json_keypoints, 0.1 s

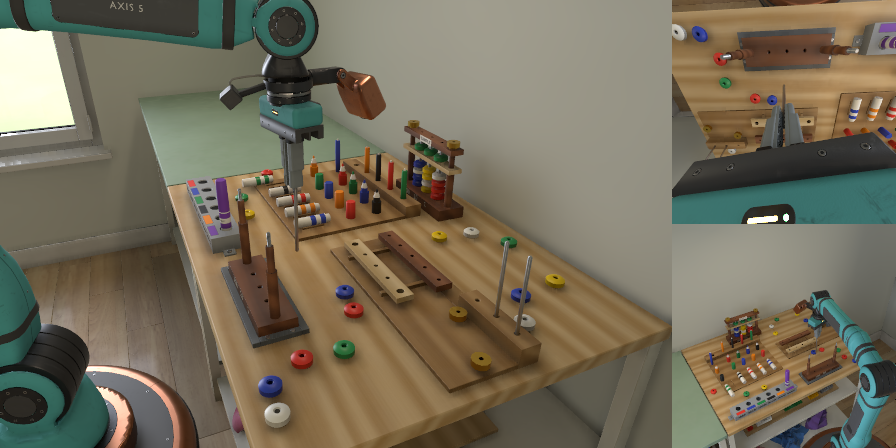R 479 -200 975, 0 0 -100, 0 100 0, 5. Base. Camera 134 -838 1258, 49 74 -45, 83 -56 -1
{"arm": {"points": [479.6, -199.3, 1094.5, 479.3, -212.5, 974.6, 479.3, -187.3, 974.5]}, "base": [0.0, 0.0, 0.000]}

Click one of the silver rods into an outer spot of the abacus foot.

{"arm": {"points": [438.5, -153.3, 1087.4, 437.1, -163.4, 967.4, 439.9, -143.6, 967.4]}, "base": [-0.1, 0.2, 0.000]}
